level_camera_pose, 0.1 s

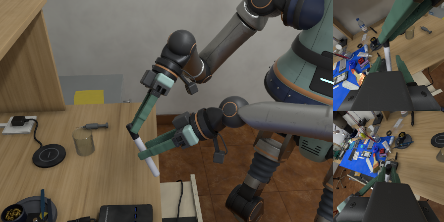R -75 467 562, -49 67 -55, -29 47 83, 15. L -46 517 538, -83 56 8, 26 24 94, 42. Camera 697, 0 60 80, 100 0 0
R481617391451567445471547583015 L489629385417556508526524594042

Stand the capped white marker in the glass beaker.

R481617391451567445471547583001 L497624384417556508526524594042
